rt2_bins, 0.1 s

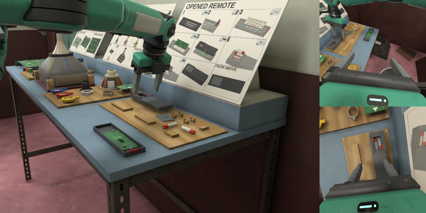R 743 -55 70, -6 35 -94, 99 14 -1, 66. L 412 82 243, 29 -76 -58, -94 -33 -4, 110. Camera 397 -886 292, 41 86 -30, 90 -43 0

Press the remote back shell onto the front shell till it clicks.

0 133 135 125 129 128 128 101 128 128 128 128 128 128 0
